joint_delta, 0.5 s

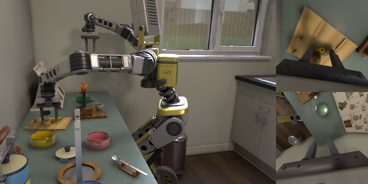R joints 128 39 -103 81 -63 105 -54, 459 -220 343, 0 0 -100, 99 13 0, 36. L joints 97 44 -118 82 -82 68 -24, 507 278 26, 0 0 -100, -86 -51 0, 53. Torso joints 239. Base. Camera -85 1312 465, 13 -96 -25, -99 -14 3

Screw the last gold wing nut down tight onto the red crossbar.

L509503503505503509501478 B500500500
